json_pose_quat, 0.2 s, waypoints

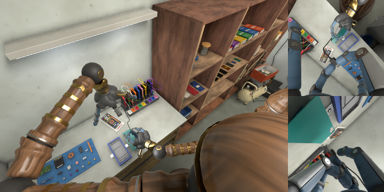R 595 181 98, 93 16 -34, 34 4 94, 0, tips 0 33 117, 18 0 179, 0 -8 151, -18 0 178. L 598 243 418, 0 -16 -99, -100 2 0, 10, tips 0 14 161, 129 0 171, 0 -16 161, -128 0 172. Base. Camera 138 368 1020, 55 -38 -74, -59 -81 -3
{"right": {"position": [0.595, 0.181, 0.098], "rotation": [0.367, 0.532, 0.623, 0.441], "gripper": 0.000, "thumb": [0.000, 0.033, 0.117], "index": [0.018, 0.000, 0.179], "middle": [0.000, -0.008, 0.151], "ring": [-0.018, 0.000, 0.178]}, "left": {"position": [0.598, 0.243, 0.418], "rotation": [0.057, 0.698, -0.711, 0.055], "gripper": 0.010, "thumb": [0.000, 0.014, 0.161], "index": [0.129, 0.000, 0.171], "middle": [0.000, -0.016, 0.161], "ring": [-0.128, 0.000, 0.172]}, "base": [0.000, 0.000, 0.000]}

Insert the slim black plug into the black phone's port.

{"right": {"position": [0.597, 0.182, 0.098], "rotation": [0.363, 0.535, 0.621, 0.444], "thumb": [0.000, 0.035, 0.122], "middle": [0.000, -0.021, 0.139]}, "left": {"gripper": 0.000, "thumb": [0.000, 0.001, 0.151], "index": [0.130, 0.000, 0.171], "middle": [0.000, 0.005, 0.145], "ring": [-0.129, 0.000, 0.171]}}
